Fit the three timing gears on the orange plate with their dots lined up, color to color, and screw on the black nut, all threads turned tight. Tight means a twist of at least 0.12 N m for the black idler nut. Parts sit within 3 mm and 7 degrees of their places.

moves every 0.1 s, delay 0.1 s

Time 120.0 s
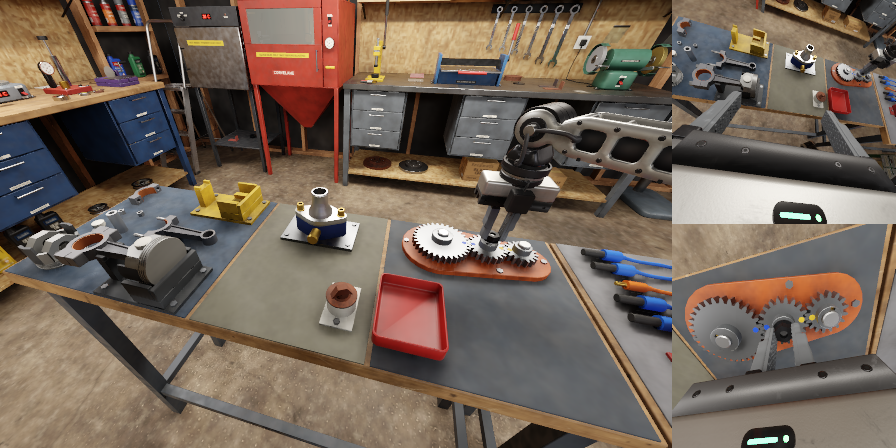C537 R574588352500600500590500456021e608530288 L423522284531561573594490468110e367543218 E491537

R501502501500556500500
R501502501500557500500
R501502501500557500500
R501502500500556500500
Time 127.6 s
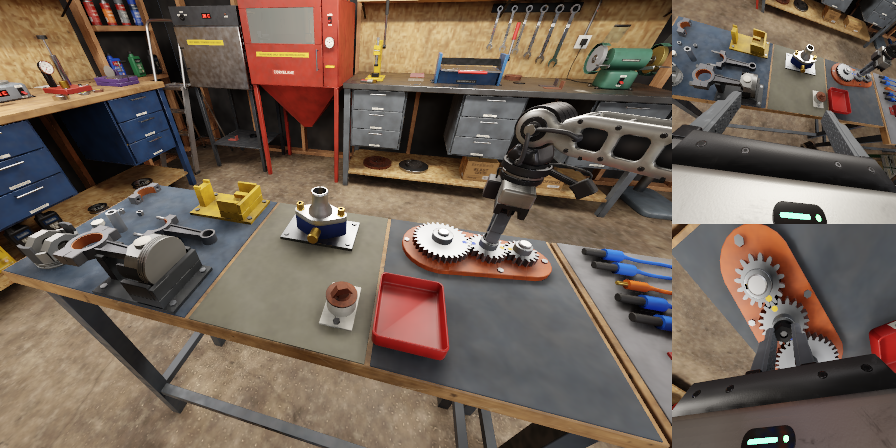C537 R574588352499600500453500412033e608530288 L423521284531561573594490468110e367542218 E491537

hold
R500500500500489500500
R500500500500469500500
R500500500500455500500e499497501
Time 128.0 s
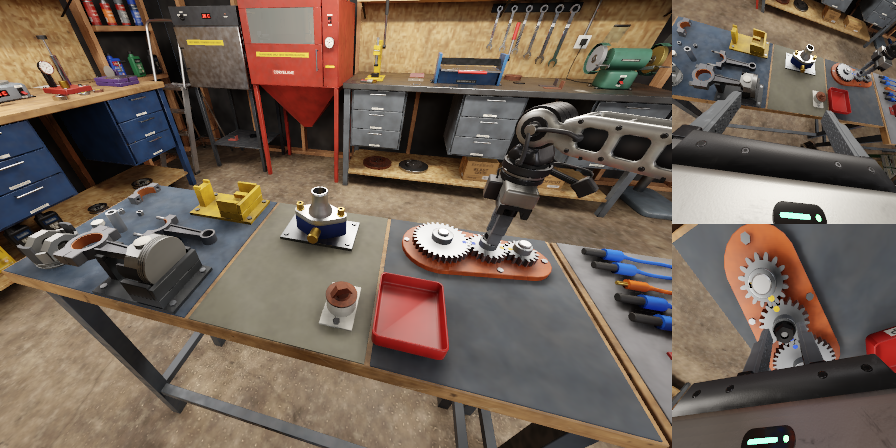C537 R574588352499600500465500406034e608530288 L423521284531561573594490468110e367542218 E491537

R500500500500448500500
R499499500500445500500
R500501500500444499500
R500500500500443500500
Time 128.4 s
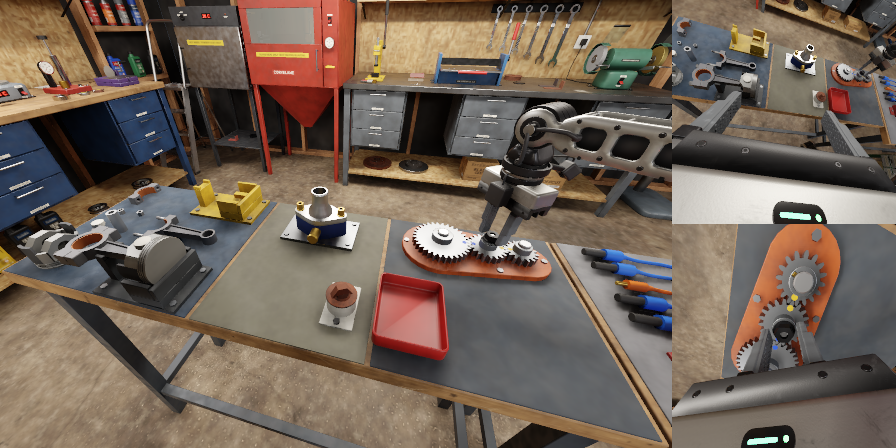C537 R574588352500600499543500410034e607530288 L423521284531561573594490468110e367543218 E491537

R500500499500444500500
R500500500500444500500
R500500500500444500500e500499500
R500500500500444500500
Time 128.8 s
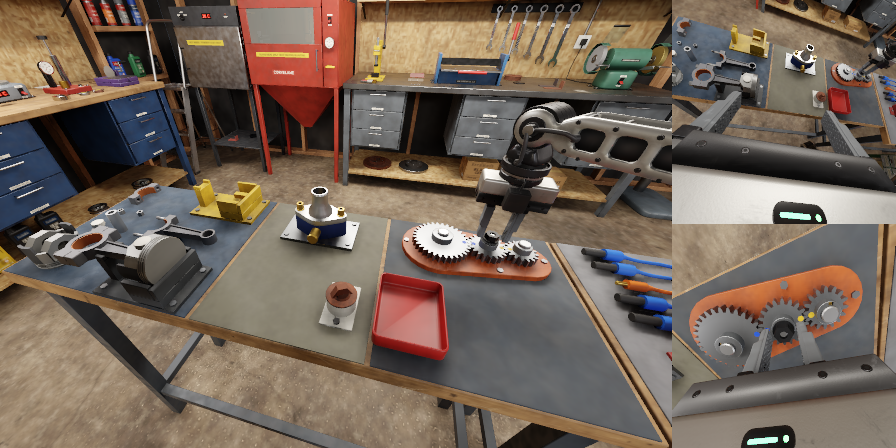C537 R574588352500600499597500474034e607531288 L423521284531561573594490468110e367543218 E491537

R500500500500444500500
R501500500500444500500
R500500500500444500500e501499498
R500500500500444500500
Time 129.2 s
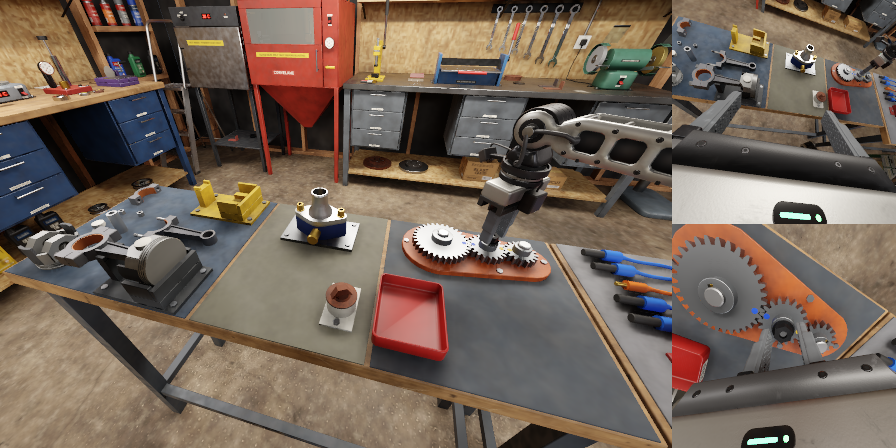C537 R574588352501600500583499556034e608532288 L423522284531561573594490468110e367543218 E491537

R500500501500444500500
R500500500500444500500
R500500500500444500500
R500500500500444500500e500498500
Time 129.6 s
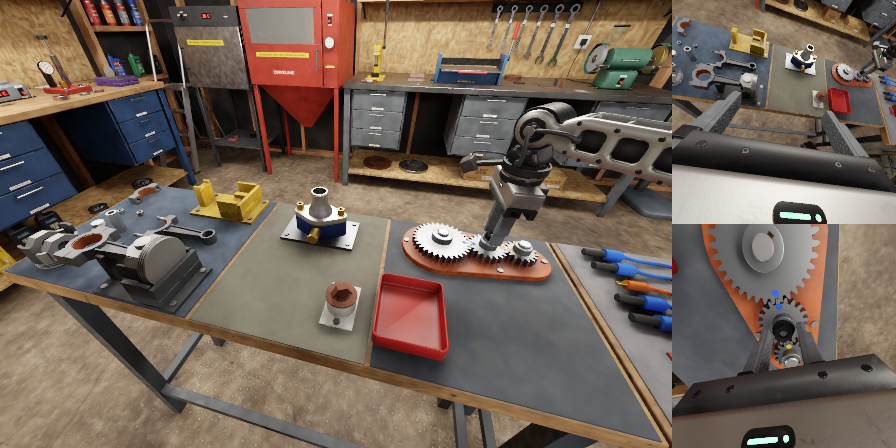C537 R574588352500600501512499599034e608531288 L423521284531561573594490468110e367543218 E491537

R500500500499444500500
R499500500499444500500
R500500500500444500500
R500500500500443500500
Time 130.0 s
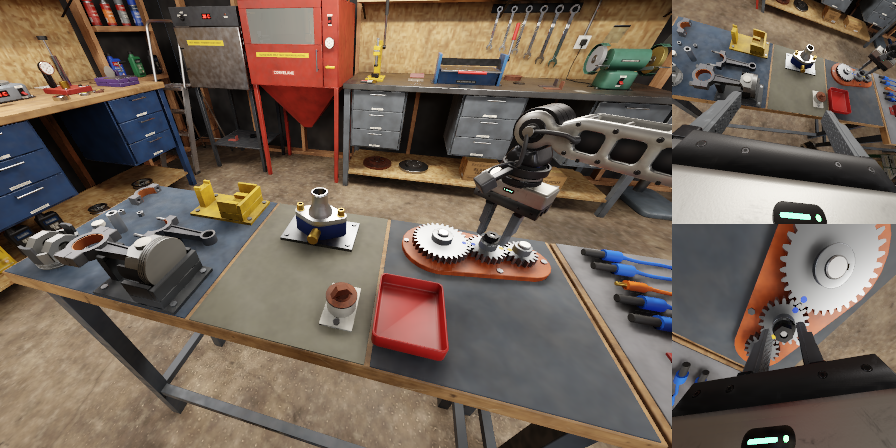C537 R574588352500600500425500566034e608532288 L423522284531561573594490468110e367543218 E491537

R500500500500443500500
R500500500500453500500e500499500
R500500500500468500500
R500500500500482500478
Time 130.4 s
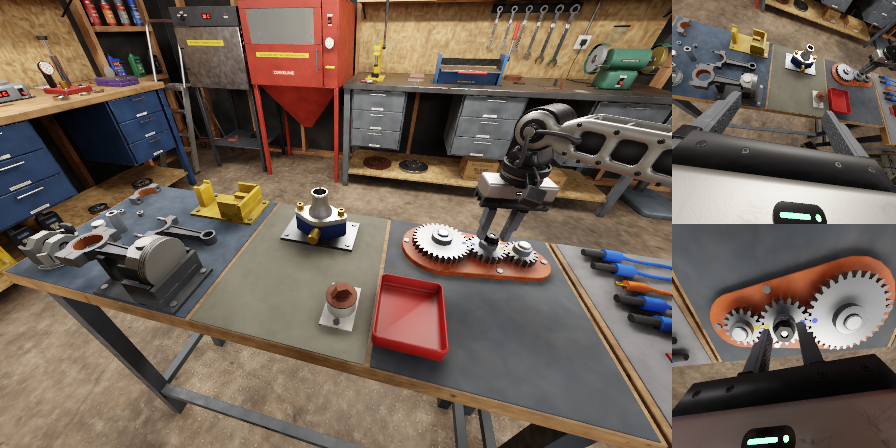C537 R574588352500600500400500503034e608532288 L423522284531561573594490468110e367543218 E491537

hold
R500500500500499500500
hold
R500500500500512500500
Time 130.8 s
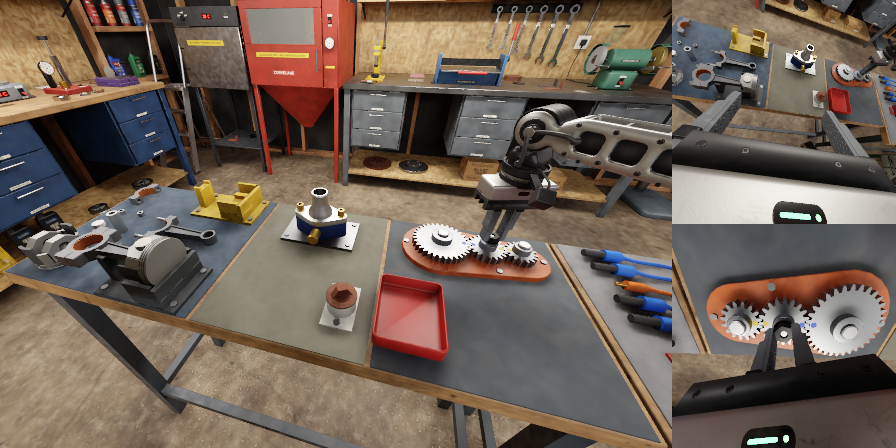C537 R574588352500600500400500496021e608532288 L423522284531561573594490468110e367543218 E491537

R501500500500532500500
R501500500500547500500
R501500500500554500500e499497501
R500500500500557500500
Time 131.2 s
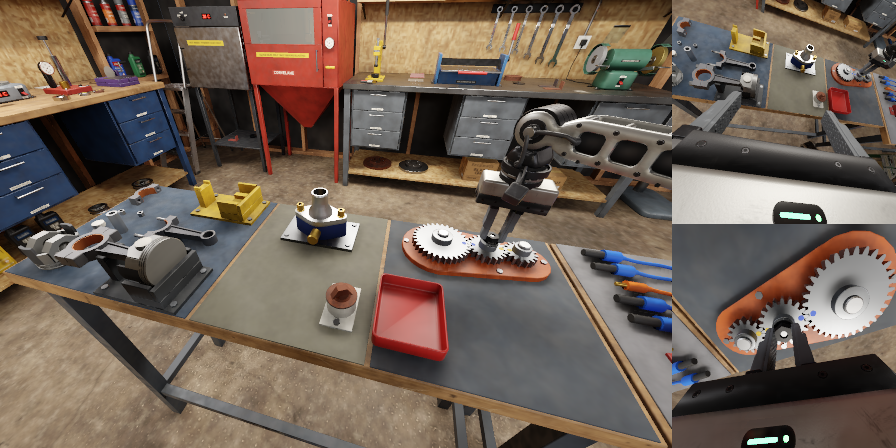C537 R574588352500600500418500557021e608532288 L423522284531561573594490468110e367543218 E491537

R500500500500559500500
R500500500500559500500
R500500500500558500500
R500500500500558500500e499497501
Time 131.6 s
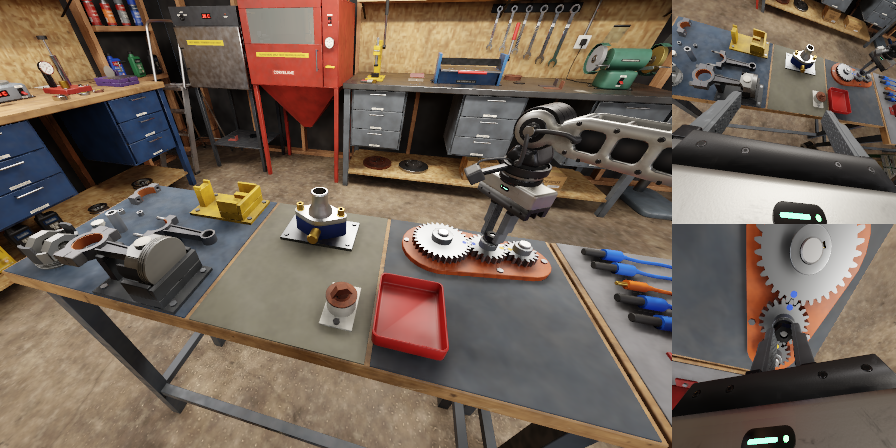C537 R574588352500600500482500598021e608532288 L423521284531561573594490468110e367543218 E491537

R500500500500559500500
R500500500500559500500
R501500500500558500500
R501500501500558500500
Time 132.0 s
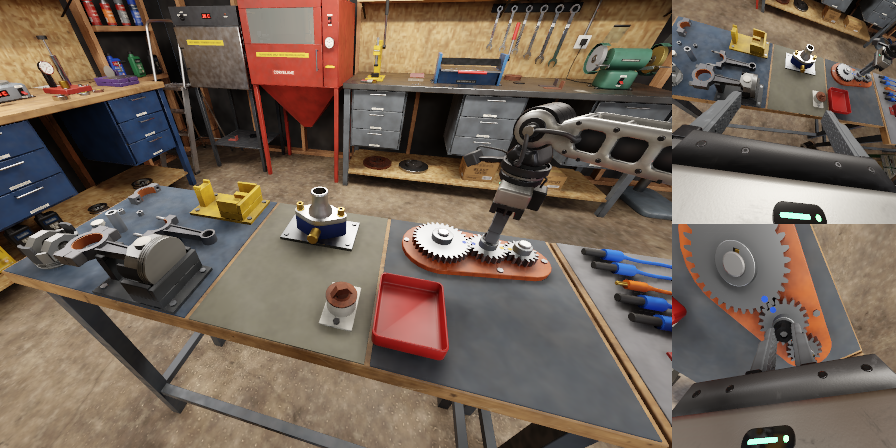C537 R574588352500600500565500576021e608531288 L423521284531561573594490468110e367543218 E491537

R501500501500559500500e499497501
R500500501500559500500
R501500501500559500500
R501500501500559500500
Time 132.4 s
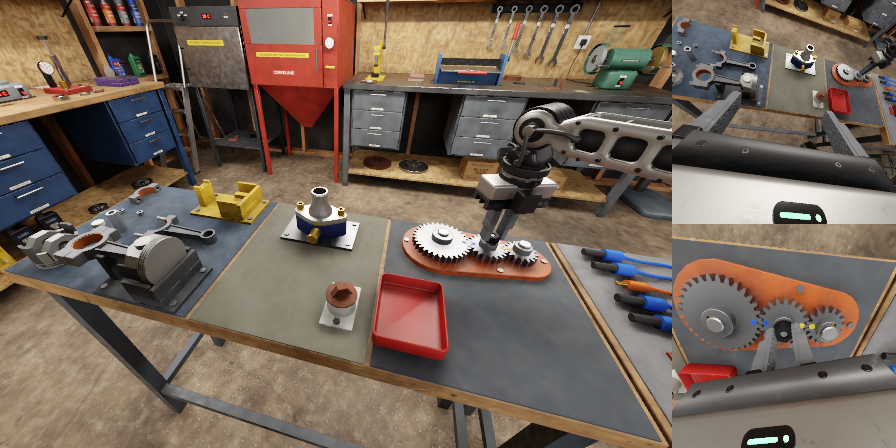C537 R574588352500600500599500485021e607531288 L423521284531561573594490468110e367543218 E491537

R501500501500558500500
R501500501500558500500e499496501
R501500501500559499500
R501500501500559500500
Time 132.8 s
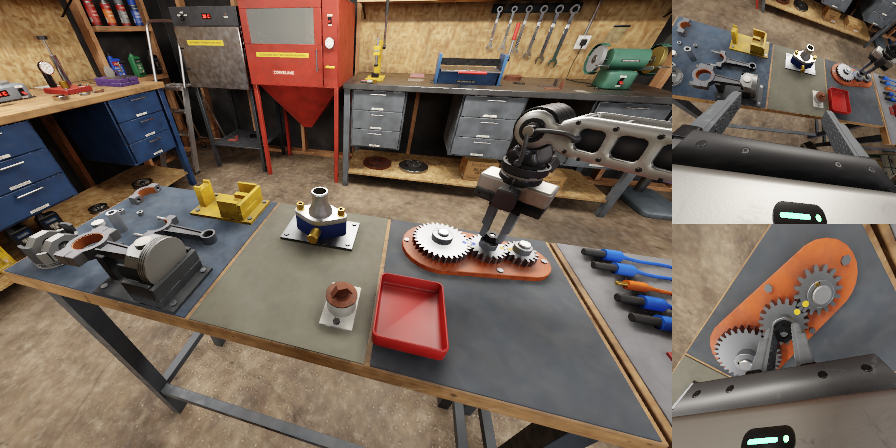C537 R574588352500600500560500420021e607530288 L423521284531561573594490468110e367543218 E491537

R501500500500559500500
R501500500500557500500
R501500500500553500500
R501500500500539500500
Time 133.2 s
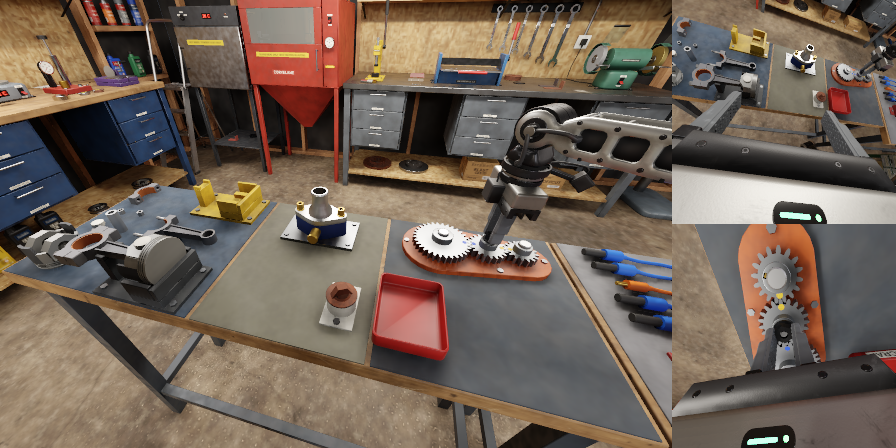C537 R574588352499600500477500403021e608530288 L423521284531561573594490468110e367543218 E491537

R501500500500518500500
hold
hold
R501500500500500500513
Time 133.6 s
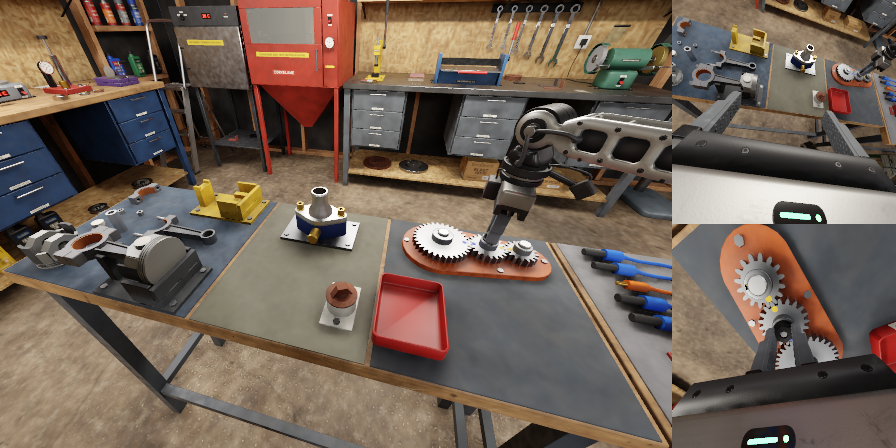C537 R574588352499600500453500412021e608530288 L423521284531561573594490468110e367543218 E491537

hold
hold
hold
R499500500500496500500
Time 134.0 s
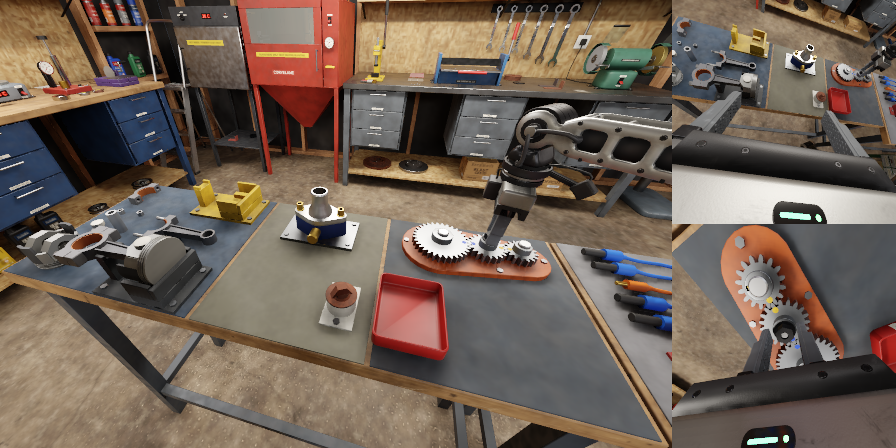C537 R574588352499600500453500412034e608531288 L423521284531561573594490468110e367543218 E491537

R499500500500479500500e499497501
R500500500500461500500
R500500500500451500500
R500500500500446499500
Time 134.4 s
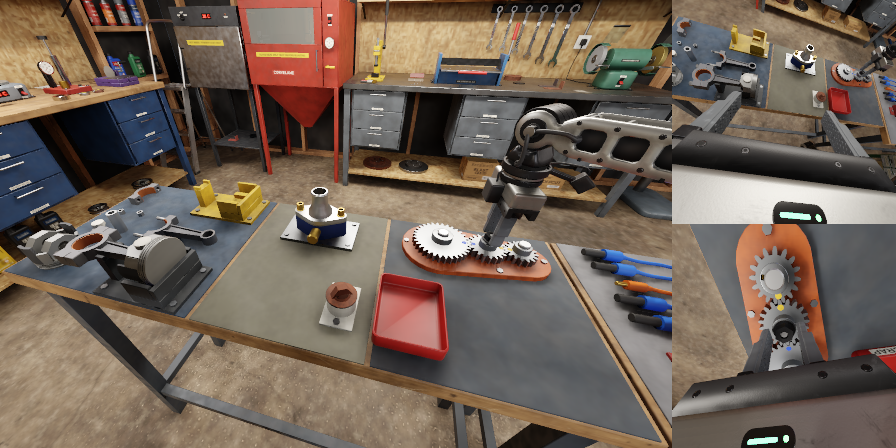C537 R574588352499600500492500400034e608530288 L423522284531561573594490468110e367543218 E491537

R500500500500444499500
R500500500500444500500e499498501
R501500500500444500500
R500500500500444500500
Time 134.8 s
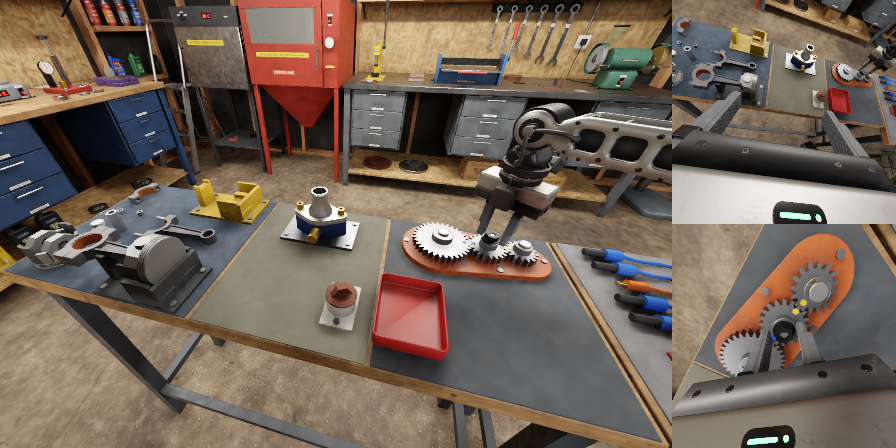C537 R574588352500600500577500436034e607530288 L423521284531561573594490468110e367542218 E491537

R500500500500444500500
R500500500500444500500
R500500500500444500500
R500500500500444500500e500498500
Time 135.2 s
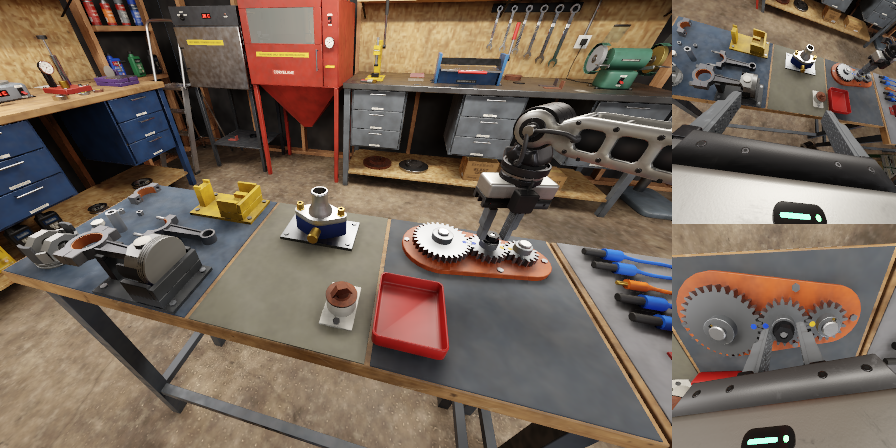C537 R574588352500600500599500516034e607531288 L423521284531561573594490468110e367542218 E491537

R500500500500444500500
R500500500500443500500
R500500500500444500500
R500500500500444500500
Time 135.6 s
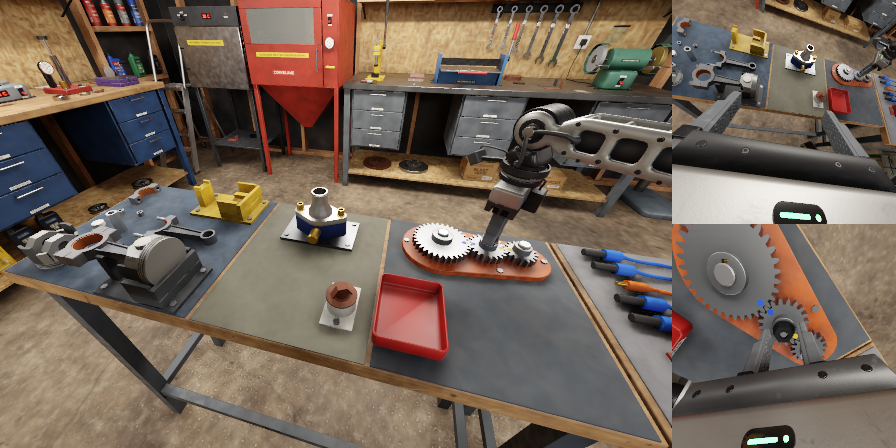C537 R574588352500600500561500580034e608531288 L423522284531561573594490468110e367543218 E491537

R500500500500444500500
R500500500500444500500e500499500
R500500500500444500500
R500500500500444500500
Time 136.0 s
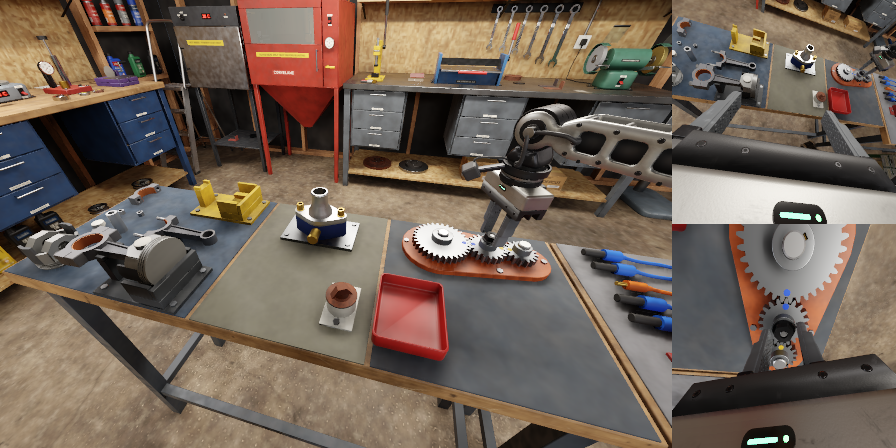C537 R574588352500600501480499598034e608532288 L423522284531561573594490468110e367543218 E491537

R500500500500444500500
R500500500500444500500e499497501
R500500500500444500500
R500499500500446500500
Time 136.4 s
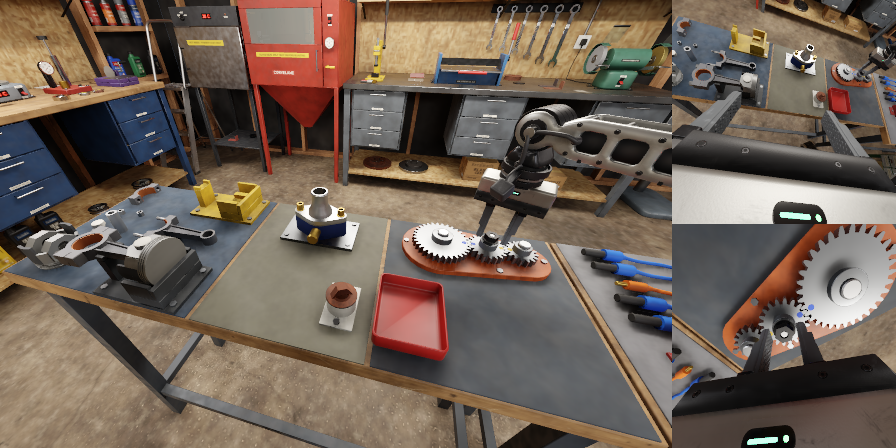C537 R574588352500600500413499549034e608531288 L423522284531561573594490468110e367543218 E491537

R500500500500460499500
R500501500500475500478
R500500500500488500500
hold
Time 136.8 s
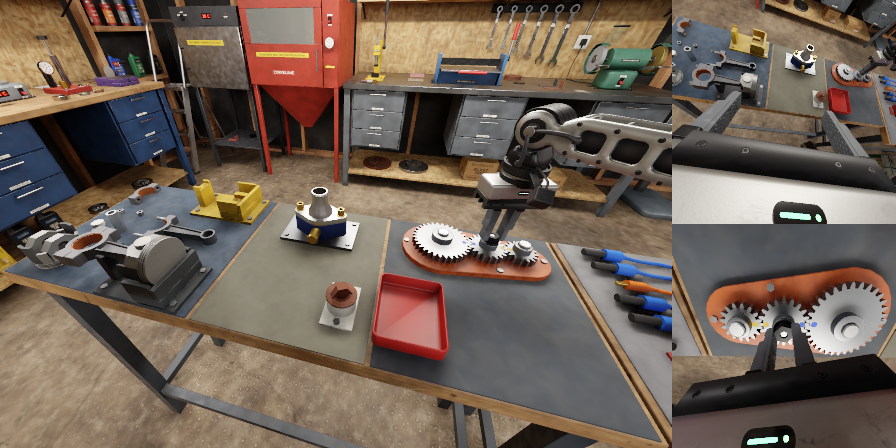C537 R574588352499600500400499497021e608532288 L423522284531561573594490468110e367543218 E491537

hold
R500500500500504500500
R500500500500521500500
R501500500500540500500
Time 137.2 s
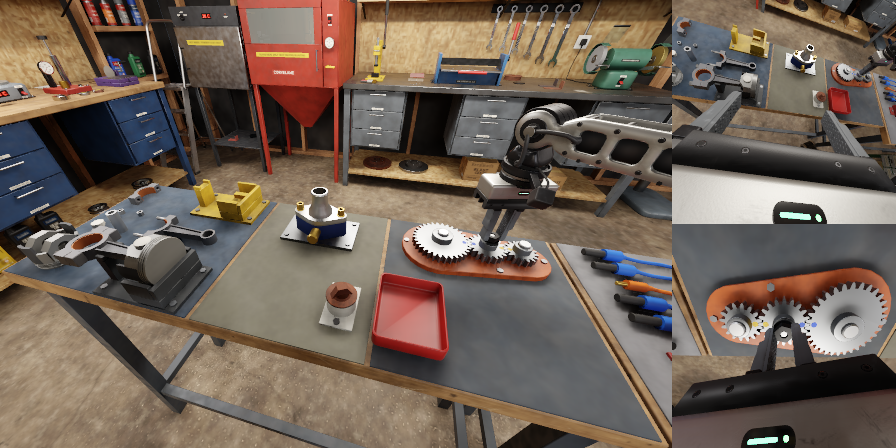C537 R574588352500600500400500503021e608532288 L423522284531561573594490468110e367543218 E491537

R501500500500552500500
R500500500500557500500e499497501
R500500500500558500500
R500500500500558500500
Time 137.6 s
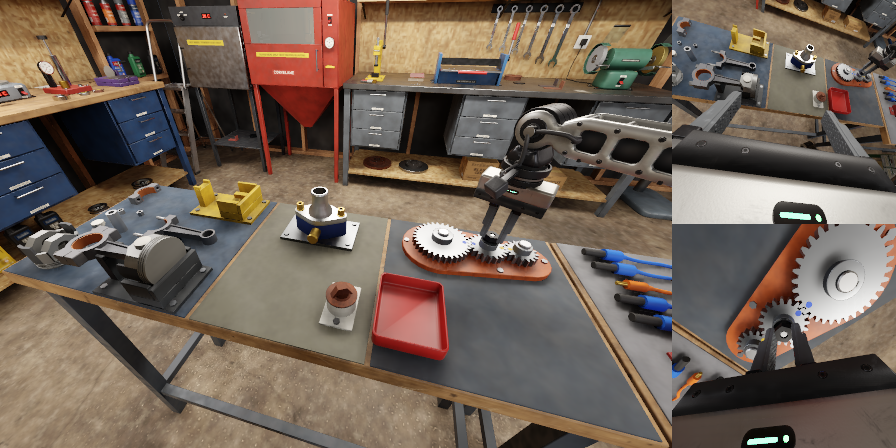C537 R574588352500600500433500574021e608531288 L423521284531561573594490468110e367543218 E491537

R500500500500558500500
R500500500500559500500
R500500500500559500500e499496501
R500500500500558500500
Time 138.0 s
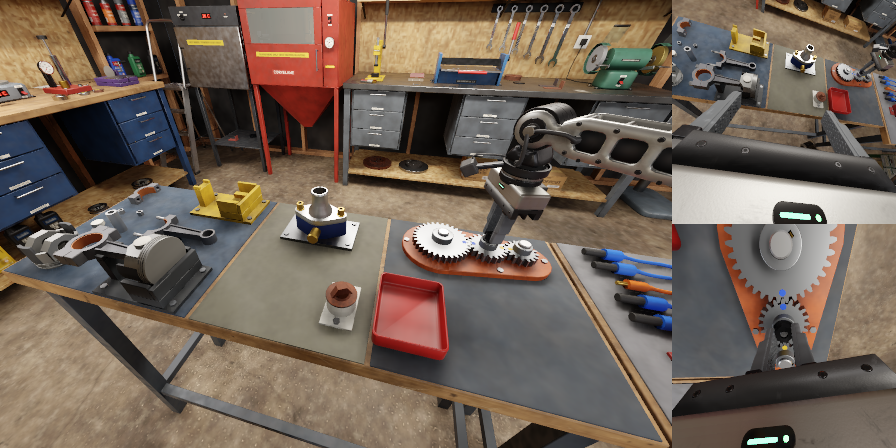C537 R574588352500600500526500596021e608531288 L423521284531561573594490468110e367543218 E491537

R500500500500558500500
R500500501500559500500
R500500501500559500500
R501500501500559500500
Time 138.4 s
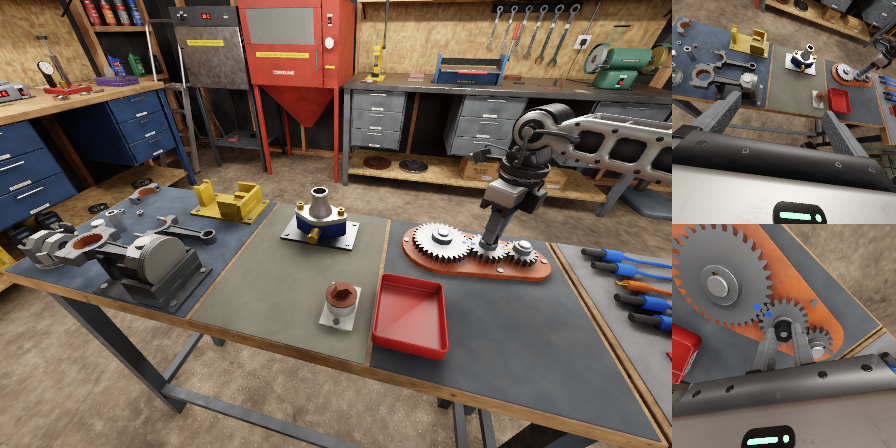C537 R574588352500600500587500550021e607531288 L423522284531561573594490468110e367543218 E491537

R501500501500558500500e499497501
R501500501500558500500
R501500501500559500500
R501500501500559500500
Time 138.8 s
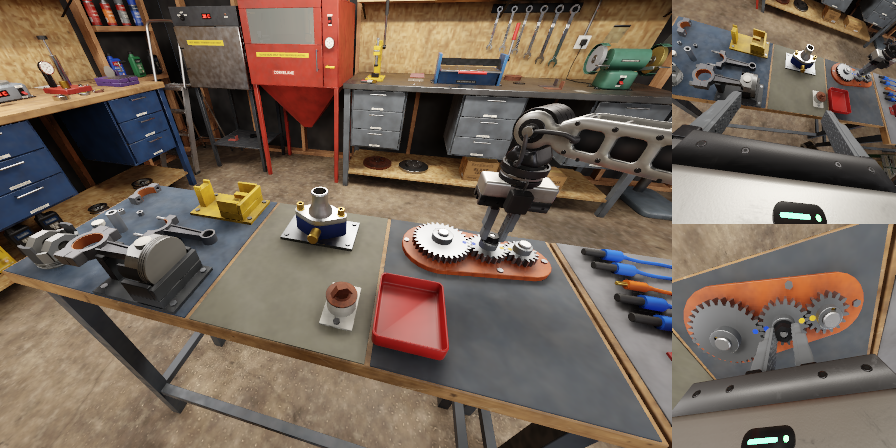C537 R574588352500600499593500464021e607530289 L423521284531561573594490468110e367543218 E491537

R501500501500559500500
R501500501500559500500e500498500
R501500501500559499500
R501500501500558499500
